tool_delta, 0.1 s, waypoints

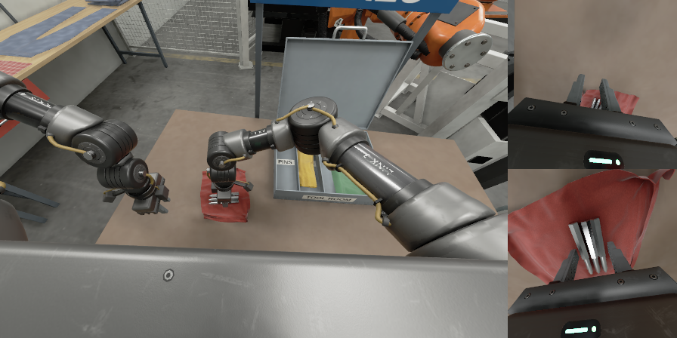R -113 648 271, -11 99 0, 7 1 -100, 54. L -296 552 203, 1 100 0, -7 0 100, 29. Base. Head 2 58. Camera 1492, 0 85 53, 100 0 0

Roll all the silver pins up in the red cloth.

R501504482499499500495 L491499506501500500497 B500500500 E501500
